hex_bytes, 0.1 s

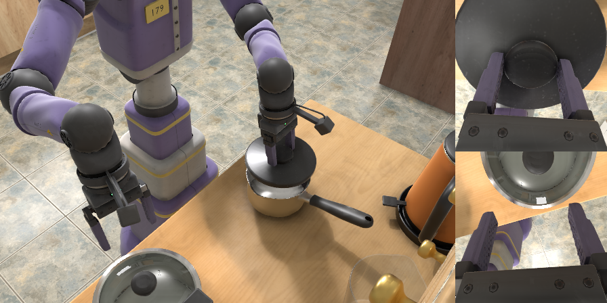R -154 560 378, 16 97 -21, -80 0 -60, 68. L 105 652 625, 13 98 -12, -66 0 -75, 50. Camera 789, 0 72 69, 100 1 0

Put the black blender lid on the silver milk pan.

8007F97FD800800800000800800800800800800696
